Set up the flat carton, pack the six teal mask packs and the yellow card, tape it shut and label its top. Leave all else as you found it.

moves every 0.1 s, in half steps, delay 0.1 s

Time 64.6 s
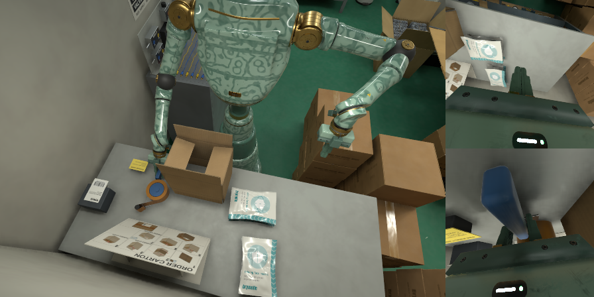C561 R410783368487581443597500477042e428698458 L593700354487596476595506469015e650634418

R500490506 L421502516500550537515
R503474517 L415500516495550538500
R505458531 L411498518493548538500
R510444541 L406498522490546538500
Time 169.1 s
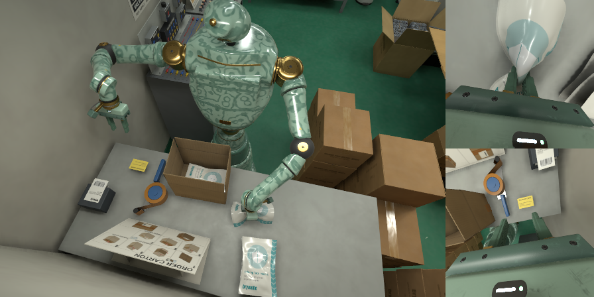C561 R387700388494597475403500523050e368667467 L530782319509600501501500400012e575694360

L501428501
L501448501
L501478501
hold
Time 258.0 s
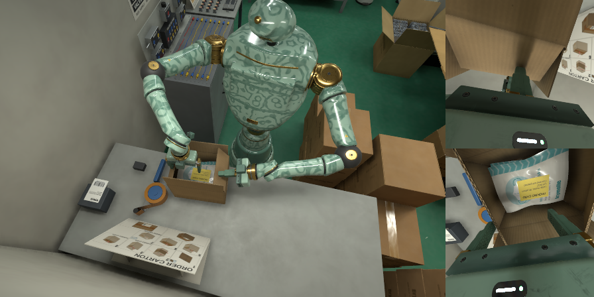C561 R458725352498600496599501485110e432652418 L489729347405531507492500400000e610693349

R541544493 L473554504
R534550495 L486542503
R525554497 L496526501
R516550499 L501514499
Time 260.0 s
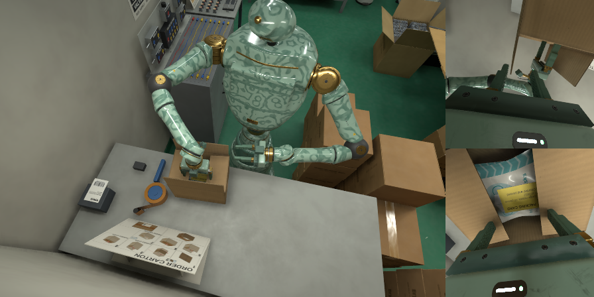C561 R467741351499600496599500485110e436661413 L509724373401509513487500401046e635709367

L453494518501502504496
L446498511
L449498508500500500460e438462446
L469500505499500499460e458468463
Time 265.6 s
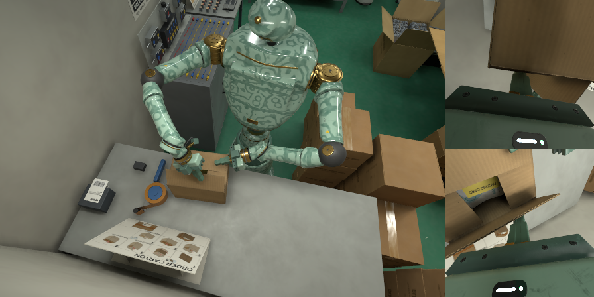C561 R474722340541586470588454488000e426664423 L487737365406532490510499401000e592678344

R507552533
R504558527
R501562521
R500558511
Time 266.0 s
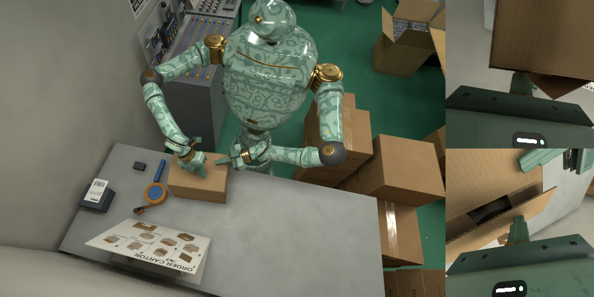C561 R476732347542586470588453488000e424668427 L487737365406532490510499401000e592678344

R499538504
hold
hold
hold
L487502501503488494500
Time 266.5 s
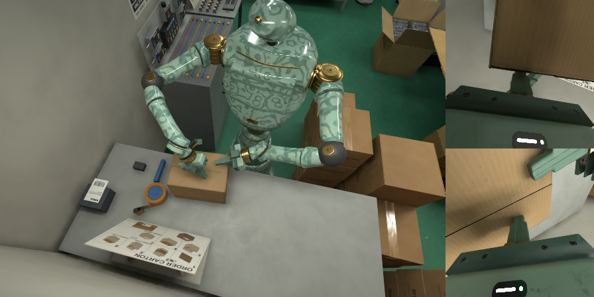C561 R476737348542586470588453488000e423671427 L487737365406532490510499401000e592678344

L476490498503478494540
L473488479501482496540
L482496453501492499540e492488500
L491506450501498499520
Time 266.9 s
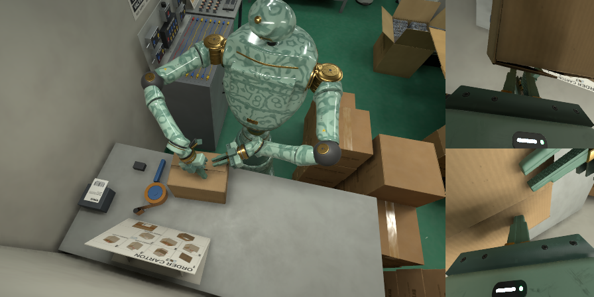C561 R476737348542586470587453488000e424671427 L484736363408534481520499402031e587677345

L493512465
L497518483501500499500
L500516494
L500512500
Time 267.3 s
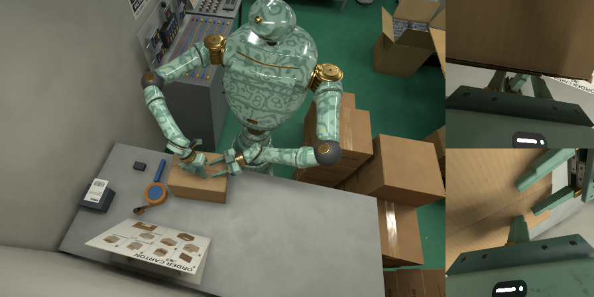C561 R476737348542586470587453488000e423671427 L482737356408534480521500402051e588677345

hold
hold
R499494499
R499478499
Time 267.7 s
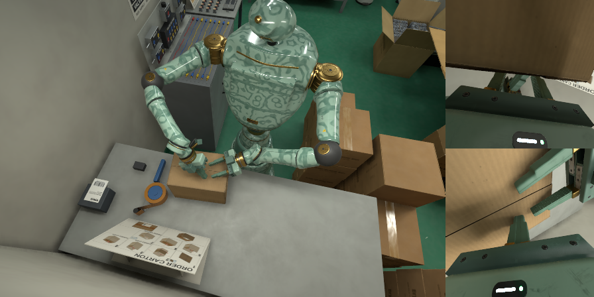C561 R476737348542586470588453488000e424671427 L482737355408533480521500402051e588678345

R499452499
R493438501500500500540
R457456511500498500540
R416488523499496501540e473494546
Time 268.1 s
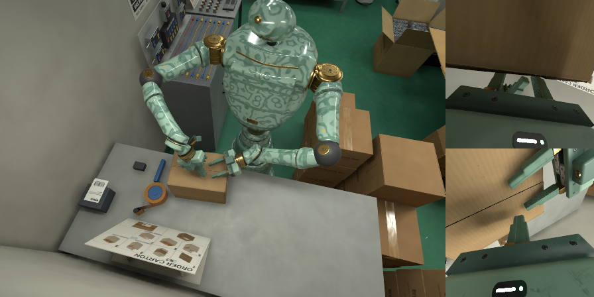C561 R475729348541586470588454488009e423667428 L482737355408533480521500402051e588678345

R392506527496498507525
R387508527491502514500
R388510529489506520500
R391512532488508523500
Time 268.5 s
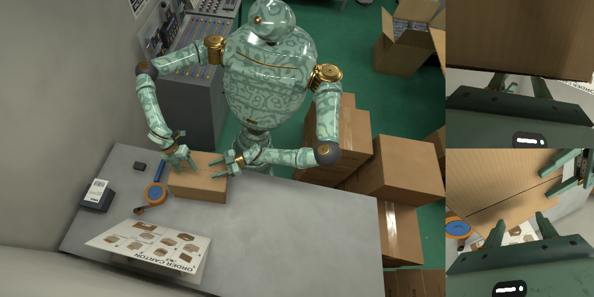C561 R455728353537587468590458490064e417667439 L482737355408533480521500402051e588678345

R394516534488508525500
R395524539488508525500
R399536543487508524500e487506561
R408548546488508523500
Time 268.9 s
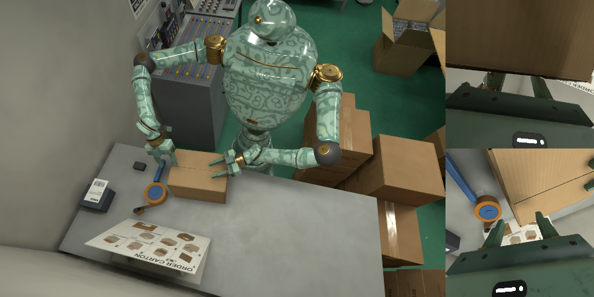C561 R433731360520588458595473488064e412668453 L482737355408533480521500402051e588678345

R420562545490508524500
R432576542490508524500
R449588534490508521500
R462598527491506520500
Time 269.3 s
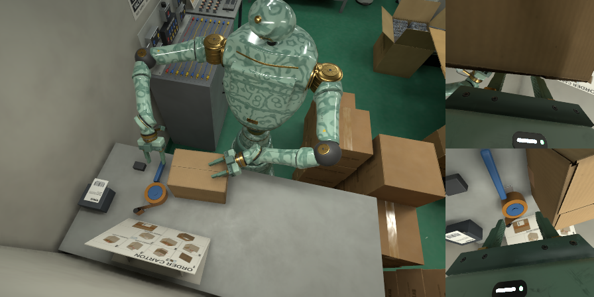C561 R416744369503587450598488484064e411671464 L482737355408533480521500402051e588678345

R474604517493506518500
R484600510493506515500
R494566503494504508500
hold
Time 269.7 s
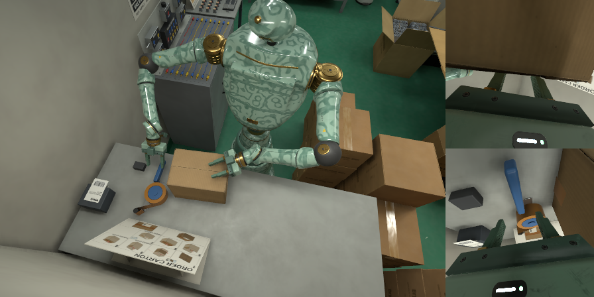C561 R409764374490583446598499481064e412680464 L482737355408533480521500402051e588678345

R501502499
hold
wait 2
R500502497
hold
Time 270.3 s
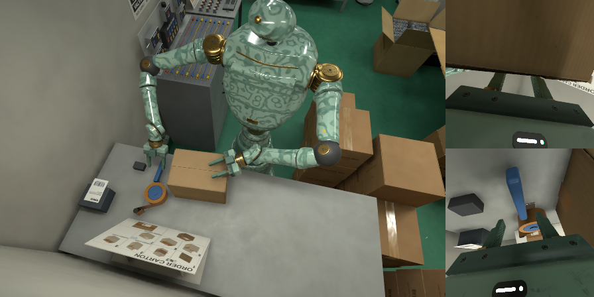C561 R409768374488583445598500480064e412682464 L482737355408533480521500402051e588678345

R499500499
hold
hold
hold
R502540479500502500500
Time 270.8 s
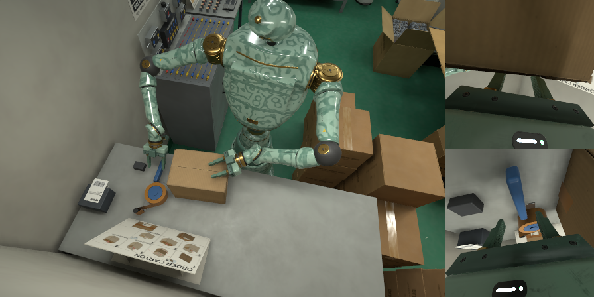C561 R409768374489583445598500480064e412682464 L482737355408533480521500402051e588678345

R503576460
R503576458500502500500
R499550467500502500480e519528451
R497530480
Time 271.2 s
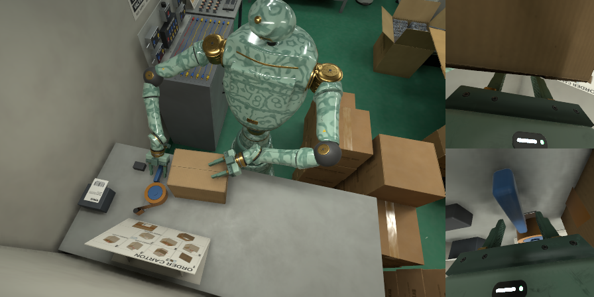C561 R409780367488583445598500478064e416689455 L482737355408533480521500402051e588678345

R496518487
hold
R500504497
hold
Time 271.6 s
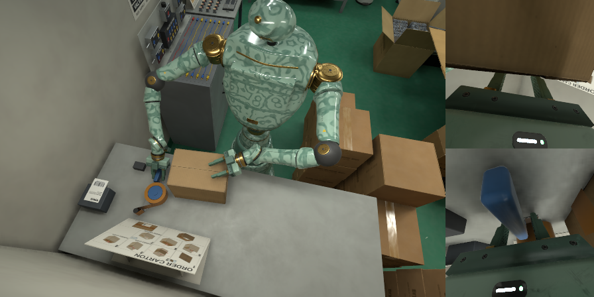C561 R409784365488583445598500478044e418691450 L482737355408533480521500402051e588678345

R500500500499500501460
R500500500500500500460
R500500500500500500461
hold
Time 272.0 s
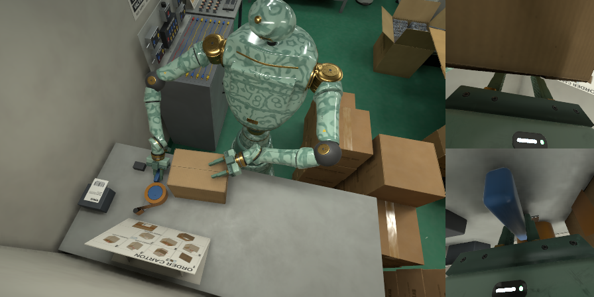C561 R409784365487582445598500478022e418692450 L482737355408533480521500402051e588678345

hold
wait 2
R500492500
R500480500
R500454497
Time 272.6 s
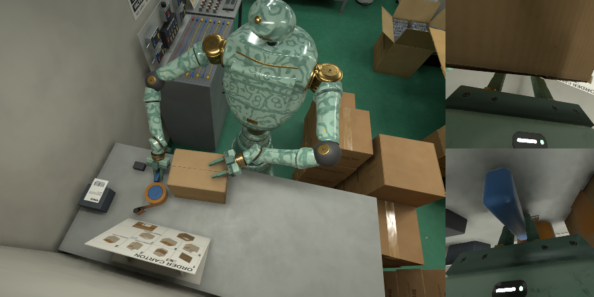C561 R409783365487583446598500478022e418691450 L482737355408533480521500402051e588678345

R497432494500496503500
R482416484506482514500
R468412476511466528500
R459416470514458534500
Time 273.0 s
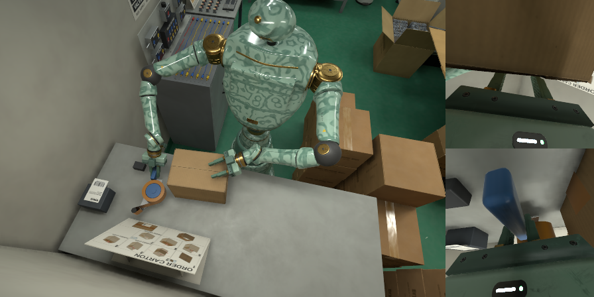C561 R406767362486585449599511492022e414681451 L482737355408533480521500402051e588678345

R459422470515454535500
R461428469514454534500
R462432470512454533500
R466438471511452531500e503470480
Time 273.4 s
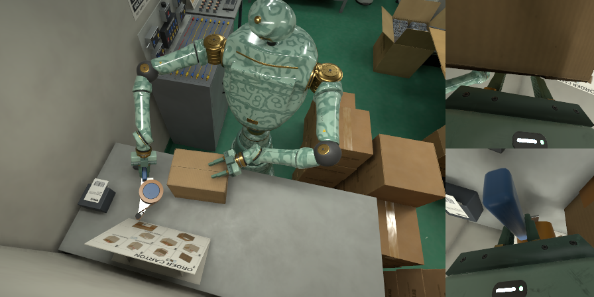C561 R399755357482587454592531524022e414674447 L482737355408533480521500402051e588678345

R468442476511452531500
R469446477511450531500
R470448479510450530500
R472452477508450528500
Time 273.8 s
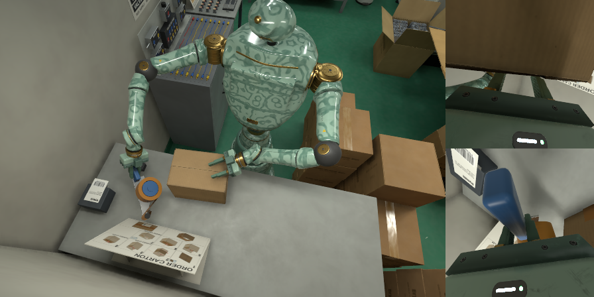C561 R392743352479587455567546558022e415669443 L482737355408533480521500402051e588678345

R475454480508450528500
R476456481507450527500
R479456484504450527500
R480458486504448527500
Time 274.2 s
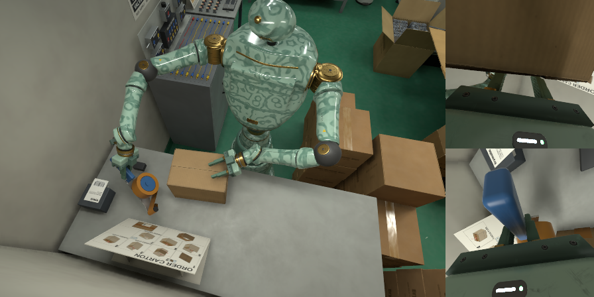C561 R387734348478586454531551580022e416668441 L482737355408533480521500402051e588678345

R483458486504448530500
R487462487503448528500
R490462490501450530500
R493462493501450530500e494492511
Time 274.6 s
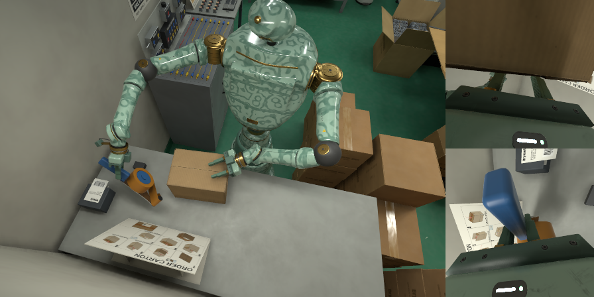C561 R383726346479583448487550586022e416667442 L482737355408533480521500402051e588678345

R499462493498448530500e493490515
R504464496498448530500
R509464497497450531500
R516464496495450532500
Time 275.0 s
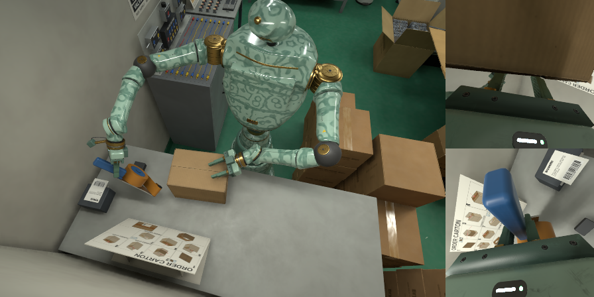C561 R383719344480578441446542573022e415665445 L482737355408533480521500402051e588678345

R521466499495450532500
R528466500494452534500
R533468502491452534500
R540468503490454535500
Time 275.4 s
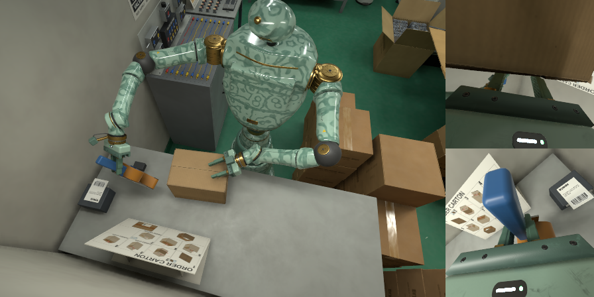C561 R388712344484571431415526547022e413666451 L482737355408533480521500402051e588678345

R547470505491454537500
R558468505488456537500
R561472505487460535500
R541482505491474523500
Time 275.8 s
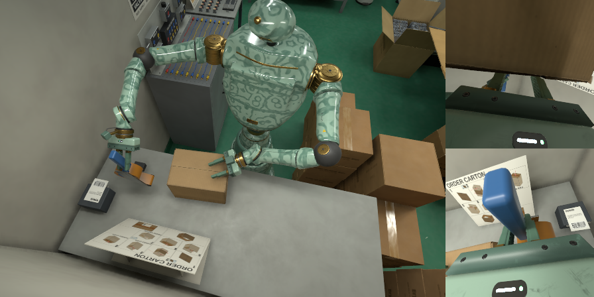C561 R400705345490559420401500512022e411667461 L482737355408533480521500402051e588678345

hold
hold
hold
hold
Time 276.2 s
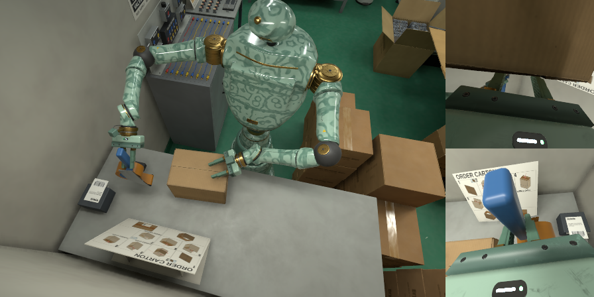C561 R402705345492558419400497507022e411667462 L482737355408533480521500402051e588678345

R501498501 L501510501 B499501500
L497510500 B498502499
R501498501500500503500 L494510500 B497504498
Re500492500 L492510497500498497500 B496506497
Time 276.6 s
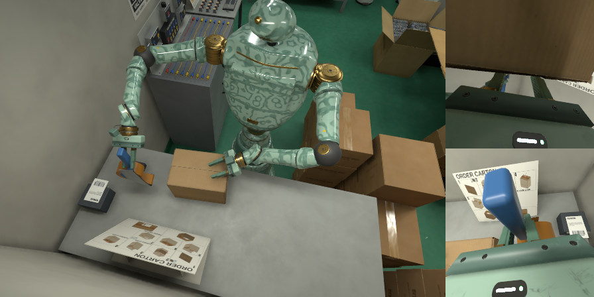C561 R402705346492558419400497508022e411667462 L482737355408533480521500402051e588678345

L490510496 B495508496
R501494499 L486510494 B493509496
L485510493 B492511495
L482510493501498496500e479498504 B492512495
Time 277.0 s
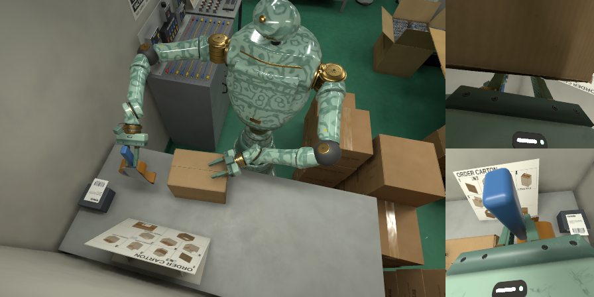C561 R405705348491558419400496509022e415666464 L481737355408533480521500402051e589678346

L480510491e474498505 B492513494
L479510490500496497500e473502507 B491513494
L479510490e476502507 B490513494
L480510491e476502507 B490513494
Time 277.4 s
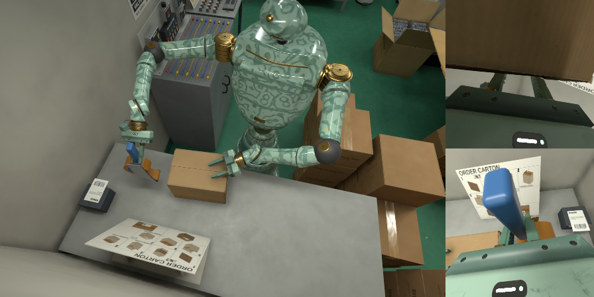C561 R410705352489558419401496510022e422666467 L481737355408533480521499402051e589678347

L480510491503498497500 B491513493
L479510490 B491513494
L480510491500498497500 B492512495
L485510493500498497500 B492511495
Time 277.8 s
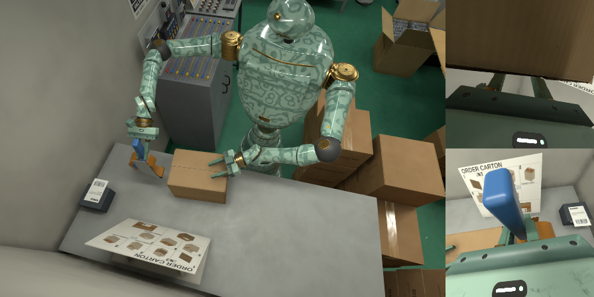C561 R414705355488558420401496512022e428666471 L481737355408533480521500402051e590678349

L486510494 B493509495
L486510497503498497500 B494508496
L489510497 B496507497
L494510497 B497505498
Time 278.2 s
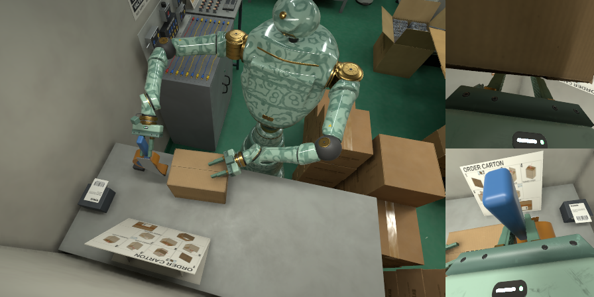C561 R418705359487558420401496514022e434666474 L481737355408533480521500402051e590679351

L499510499
hold
L499510504
hold
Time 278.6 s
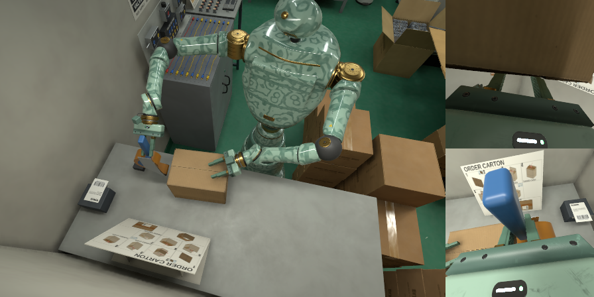C561 R419705359487558420401496514022e435666474 L481737355408533480521500402051e591679351

hold
L501500499500500500500
L500500500e510518499
Le523540500
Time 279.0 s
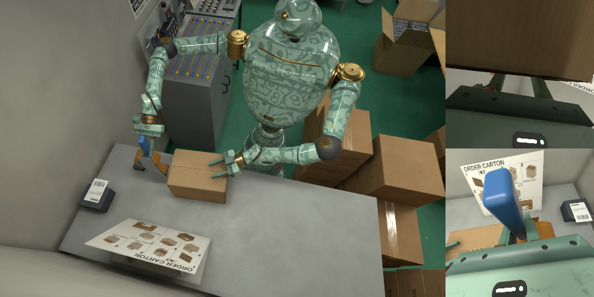C561 R419705359487558420401496514022e435666474 L481737355407532480521500402051e591679351

Le531556503
Le531560506
Le530560510
Le525558514
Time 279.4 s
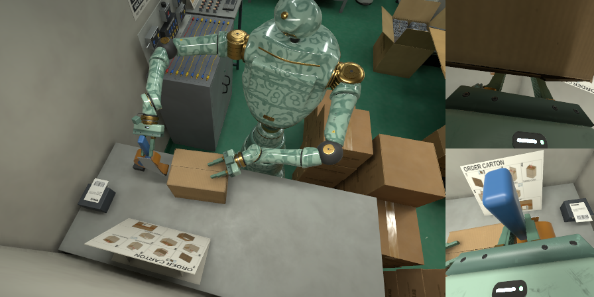C561 R419705359487558420401496514022e435666474 L481737355407532480521499402051e596689351

Le522556517
Le521554519
L504506501
hold
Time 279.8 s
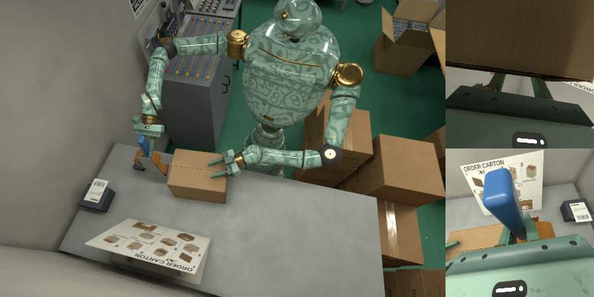C561 R418705359487558420401496514022e435666474 L481737355407532480521500402051e601700355

hold
R516500502 L503512500
R530504504 L503518500
R535504507497500500500 L504518501
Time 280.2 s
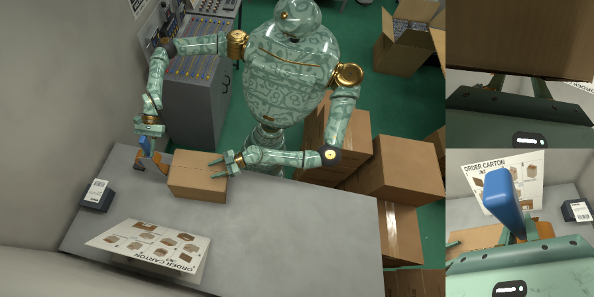C561 R420705359487558420401496514022e435666474 L481737355407531480521499402051e601702355

R530502507
R521500502 L503516500
R514498497
R516498496
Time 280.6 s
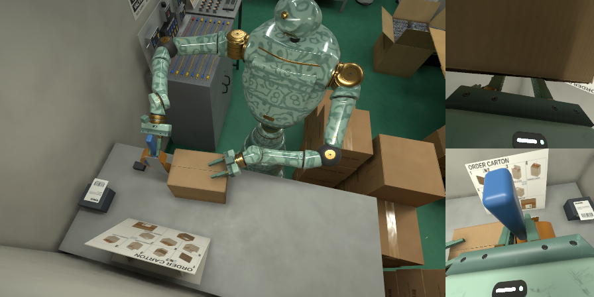C561 R426706360486557419401495514022e435667476 L481737355407530480521500402051e602703356

R517498497
hold
hold
hold
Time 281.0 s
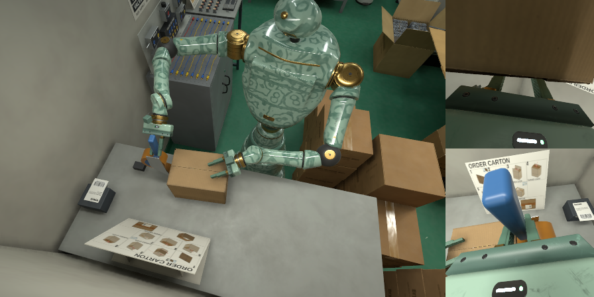C561 R427705360485557419401493514022e435667476 L481737355407530480521500402051e602703356

R511484497500500494500 L504518499
R514470497 L504520499
R518456496500500497500 L504522499
R520454497499500499500
R523452495499500501500
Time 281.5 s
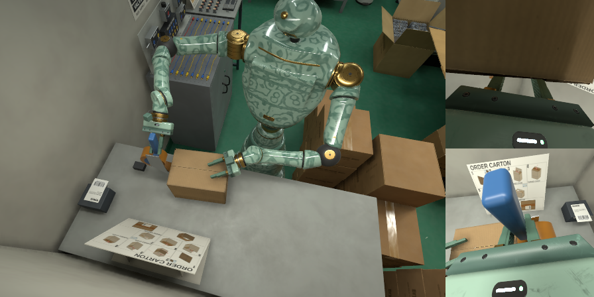C561 R428701360483557420401491514022e435665476 L481737355407530480521500402051e602703356

R523456495500500503500
R523462495501500504500
R523470495500500506500
R524478493501500507500
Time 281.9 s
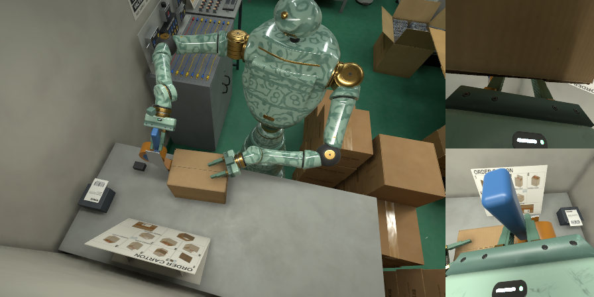C561 R432692359479557420402483514022e435662475 L481737355407530480521500402051e602704356

R524484493501500507500
R524488493501500510500
R524492496501500510500
R524496496501500510500
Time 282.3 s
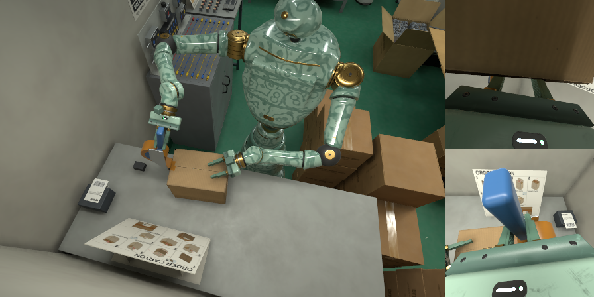C561 R436689358475556421404476514022e435661472 L481737355407530480521500402051e602704356

R526500495500498508500
R533502493500498508500
R538506493501500507500
R547508490503500509500e504492470
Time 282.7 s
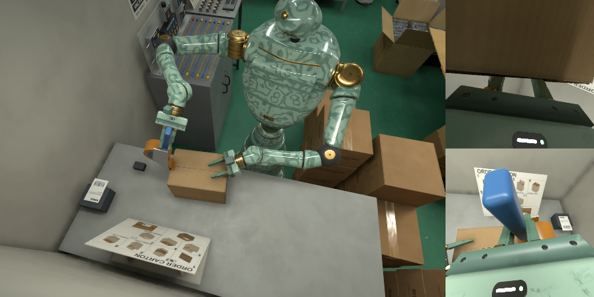C561 R443688358470554421406467513022e436660468 L481737355407530480521500402051e602704356

R551510489501500510500e506492466
R554512489501500510500
R557512489503500509500
R561512488501500507500
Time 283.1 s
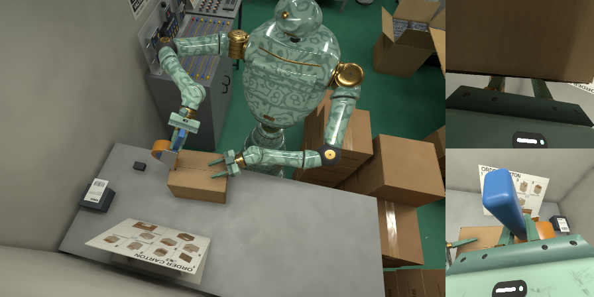C561 R454689356465552422410458513022e437659460 L481737355407530480521500402051e602704356

R558510488501500507500
R537508492
R514506494
hold
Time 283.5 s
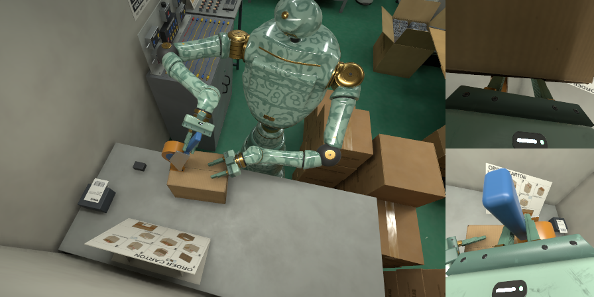C561 R463690355461550423413453513022e439658453 L481737355407530480521500402051e602704356

hold
L501504499
L504492501501496493460
R499506499 L511490520499482501460
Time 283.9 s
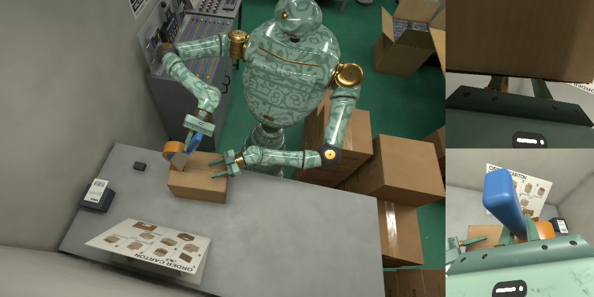C561 R464690355462550423413453513022e439658453 L481737355407530480521500402051e602703356

L522494543494466508461
L531500554493458513500
L532498553494454514500
L534500551494452514500
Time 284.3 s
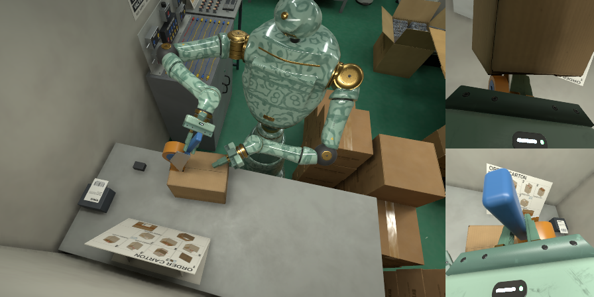C561 R464690355462550422413453513022e439658453 L486736364413525458543499410000e602719368

R503506500500500497500 L532502550494456514500
R523508497501500501500 L521506533496472510500
R544512493501498504500 L511510511
R561514488501498507500 L504514499499496501500
